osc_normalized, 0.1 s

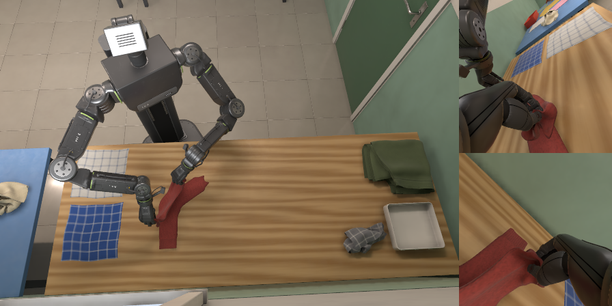R 527 -284 871, 3 -2 -100, 87 -50 4, 0, tips 16 40 101, 18 53 106, 3 50 105, -10 45 103, -23 46 92. L 419 -93 871, 0 -4 -100, -4 100 -4, 0, tips 12 -42 102, 18 -50 106, 3 -47 106, -11 -42 102, -24 -43 92. Base. Camera 909 -119 2217, -32 20 -92, 54 84 0

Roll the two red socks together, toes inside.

[0.035, 0.024, -0.035, 0.000, 0.000, 0.000, 1.00, 0.000, 0.000, 0.000, 0.000, 0.000, 0.000, 0.000, 0.000, 0.000, 0.000, 0.000, 0.000, 0.000, 0.000, 0.000, 0.036, 0.018, -0.040, 0.000, 0.000, 0.000, 1.00, 0.000, 0.000, 0.000, 0.000, 0.000, 0.000, 0.000, 0.000, 0.000, 0.000, 0.000, 0.000, 0.000, 0.000, 0.000, 0.000, 0.000, 0.000]
